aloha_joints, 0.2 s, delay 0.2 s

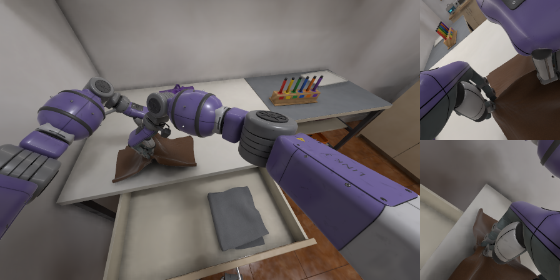R joints 96 -10 -84 54 96 -59 -47, 465 233 896, 0 0 -100, -21 98 0, 0, tips 14 39 123, 22 48 125, 3 48 126, -12 47 122. L joints 80 38 -41 58 88 -81 -73, 589 257 895, 4 2 -100, -21 98 1, 0, tips 15 -48 121, 24 -55 124, 5 -36 117, -10 -43 55. Torso joints 445. Base. Head 0 49. Camera 159 0 1327, 66 0 -75, 0 -100 0
[1.391, 0.664, -0.718, 1.017, 1.535, -1.422, -1.268, 0.00, 0.015, -0.048, 0.121, 0.024, -0.055, 0.124, 0.005, -0.036, 0.117, -0.010, -0.043, 0.055, 1.680, -0.175, -1.471, 0.936, 1.682, -1.027, -0.816, 0.00, 0.014, 0.039, 0.123, 0.022, 0.048, 0.125, 0.003, 0.048, 0.126, -0.012, 0.047, 0.122, 0.445, 0.000, 0.000, 0.000, 0.002, 0.850]

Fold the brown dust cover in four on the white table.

[1.457, 0.692, -0.703, 1.080, 1.548, -1.501, -1.185, 0.00, 0.022, -0.080, 0.098, 0.019, -0.034, 0.114, 0.004, -0.028, 0.113, -0.010, -0.043, 0.055, 1.782, -0.149, -1.464, 1.011, 1.737, -1.069, -0.740, 0.00, 0.022, 0.082, 0.097, 0.017, 0.021, 0.109, 0.005, 0.034, 0.117, -0.012, 0.047, 0.122, 0.445, 0.000, 0.000, 0.000, 0.002, 0.850]
